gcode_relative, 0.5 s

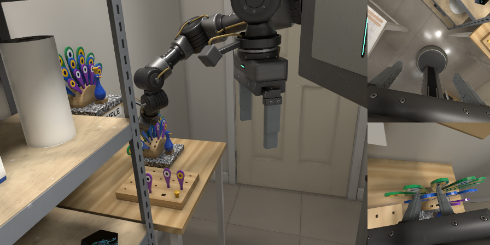R 585 -552 180, 31 -64 -70, -40 -76 52, 32. L 362 139 440, 0 0 -100, 0 -100 0, 110. Base. Camera 540 624 663, -10 -92 -38, -99 14 -8

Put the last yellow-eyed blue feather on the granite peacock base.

T1 G91 G1 X-1.5 Y-2.7 Z-3.5 A0.1 B-0.2 C-0.1 S0.2
